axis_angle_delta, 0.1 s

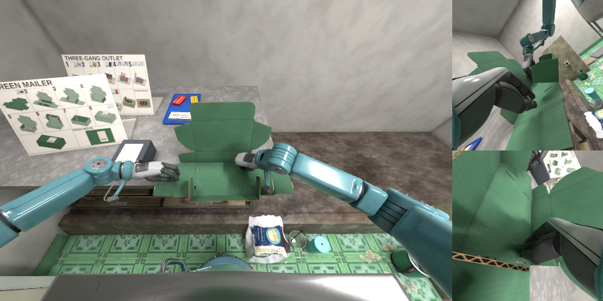R 472 -79 869, 29 -14 -95, 46 89 1, 0, tips 14 39 124, 20 51 125, 4 52 125. L 414 195 888, 13 -55 -82, -20 80 -57, 3, tips 16 -38 125, 22 -56 126, 4 -56 125. Base. Head 0 50. Camera 132 0 1392, 64 0 -77, 0 -100 0

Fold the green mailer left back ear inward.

right position: -0.1 -0.2 -1.2; rotation: -0.42 0.91 -0.05 1.2; thumb: 0.5 3.1 -1.5; index: -0.1 -1.9 -1.0; middle: 0.1 -1.0 -0.5
left position: 5.2 3.1 0.3; rotation: 0.97 0.24 0.00 7.2; thumb: -0.1 0.0 -0.1; index: 0.0 0.0 0.0; middle: 0.0 0.0 0.0
base: 0.0 0.0 0.0
